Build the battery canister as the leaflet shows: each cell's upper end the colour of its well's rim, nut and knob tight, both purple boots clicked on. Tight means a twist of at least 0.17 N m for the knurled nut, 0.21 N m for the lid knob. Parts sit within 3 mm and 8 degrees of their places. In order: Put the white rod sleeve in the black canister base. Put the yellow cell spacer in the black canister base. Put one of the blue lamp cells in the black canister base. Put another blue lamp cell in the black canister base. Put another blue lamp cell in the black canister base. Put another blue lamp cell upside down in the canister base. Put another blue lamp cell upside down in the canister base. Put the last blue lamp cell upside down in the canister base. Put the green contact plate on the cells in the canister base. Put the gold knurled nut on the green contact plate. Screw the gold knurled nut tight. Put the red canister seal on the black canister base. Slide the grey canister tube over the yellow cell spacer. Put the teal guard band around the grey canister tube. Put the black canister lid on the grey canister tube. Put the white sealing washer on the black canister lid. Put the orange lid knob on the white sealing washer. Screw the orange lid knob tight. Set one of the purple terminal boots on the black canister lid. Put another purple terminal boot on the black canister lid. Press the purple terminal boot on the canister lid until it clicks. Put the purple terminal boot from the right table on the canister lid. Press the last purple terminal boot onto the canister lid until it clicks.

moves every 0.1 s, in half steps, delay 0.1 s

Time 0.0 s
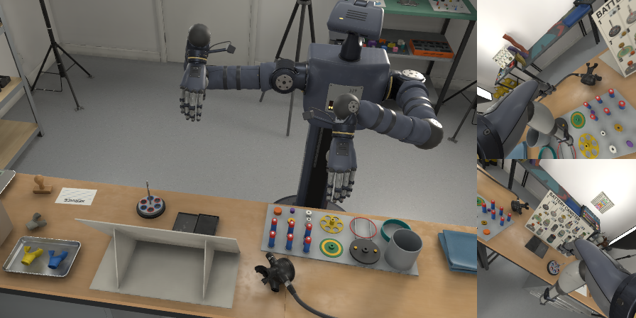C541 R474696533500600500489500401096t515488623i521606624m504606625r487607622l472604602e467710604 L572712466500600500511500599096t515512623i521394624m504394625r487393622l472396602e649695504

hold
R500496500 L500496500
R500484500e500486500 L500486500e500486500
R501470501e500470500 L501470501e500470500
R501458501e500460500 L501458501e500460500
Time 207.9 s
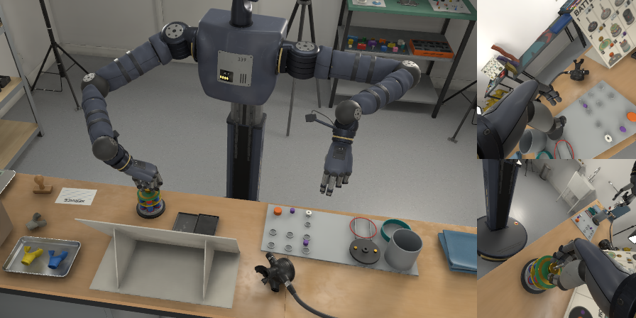C541 R432754498500600500598500517020t515527625i524563626m507563626r490540566l479539560e382698564 L572721472500600500527500596031t515476625i524430626m506430625r490460566l479461559e639672550

Rt503528490i498490496m499486494r500500497l501500497
Rt503528490i498489496
Ri498488496r500500497l501500497
R500500500500516500500t502525491r500500497l501500497
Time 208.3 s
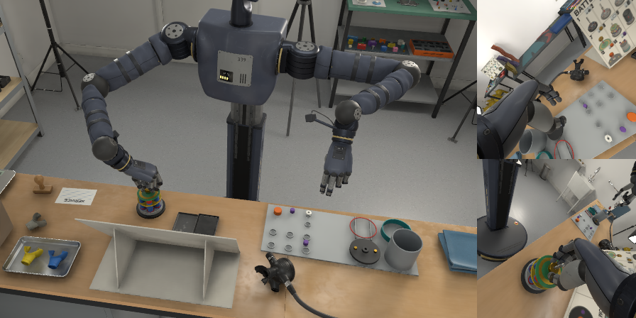C541 R432754498500600500599500517016t516531624i524562625m506561625r490540563l479539557e382698564 L572721472500600500527500596031t515476625i524430626m506430625r490460566l479461559e639672550

R500502500500548500500e478492536
R500504503500572500500r500500497l500500498
R500504503500580500500t502527489m499487494r500500497l500500498
R500504500500566500500t502530487i497486495m499485493l500500498
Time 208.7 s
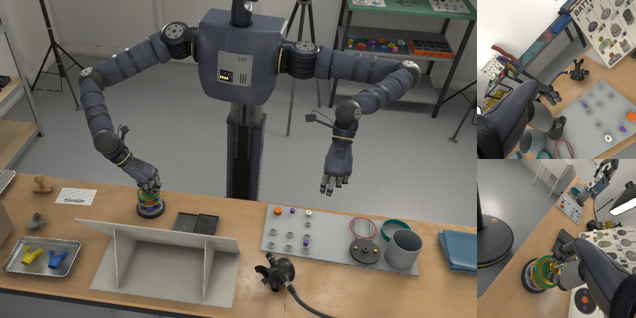C541 R432754498500600500597500477016t516531624i524562625m506561625r490540560l479539554e378697571 L572721472500600500527500596031t515476625i524430626m506430625r490460566l479461559e639672550

R500504500499532499500t503533485i497484494m499483492r500501498l500501498
R500504500499508499500t503534484i497483493
hold
Rr499501499l500501499
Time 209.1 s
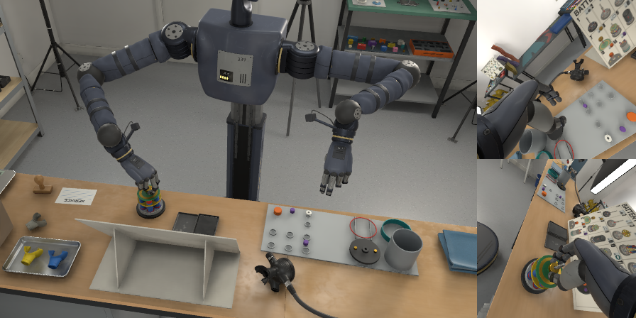C541 R432754498501600500590499456014t515531624i524562625m504560625r491540558l479540552e376696577 L572721472500600500527500596031t515476625i524430626m506430625r490460566l479461559e639672550

hold
hold
R503504500501534501500i496482493r500502499l500501499
R500504500501568501500
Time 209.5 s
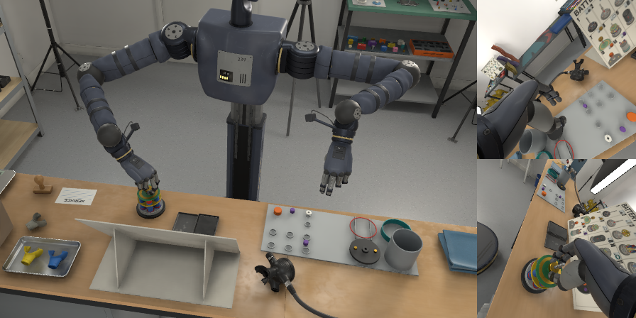C541 R432754498500600500588500453014t515532624i525562625m504559625r490541557l478541551e376696577 L572721472500600500527500596031t515476625i524430626m506430625r490460566l479461559e639672550

R501504501500578500500
R501504501500574500500e501526528
R499502499500548500500
R499502499500520500500
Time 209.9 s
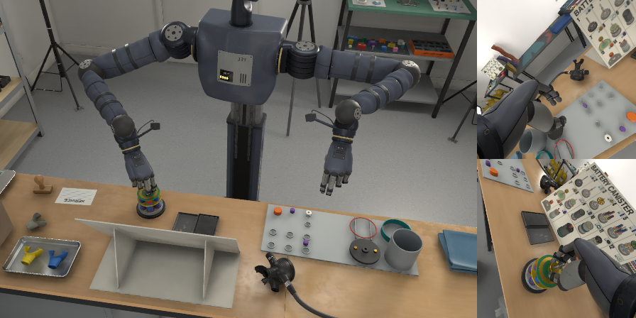C541 R432754499501600500551500414014t515532624i523563625m504559625r490543556l478542551e374697584 L572721473500600500527500596031t515476625i524430626m506430625r490460566l479461559e639672550

Rt502533485
hold
hold
R500504500501534501500
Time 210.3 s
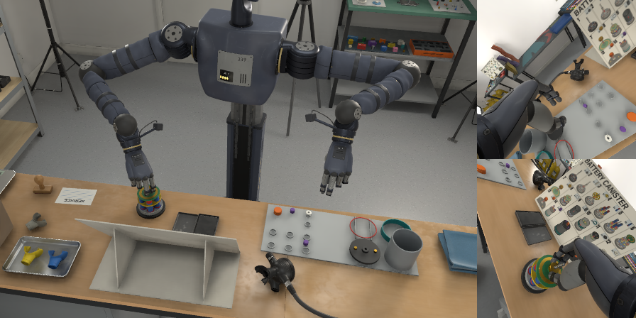C541 R432754499501600500547500412014t515532624i523563625m504559625r490543556l478542551e374698585 L572721473500600500527500596031t515476625i524430626m506430625r490460566l479461559e639672550

R500504500501568501500
R500504500500580500500
R499504499500578500500
R499502499500550500500
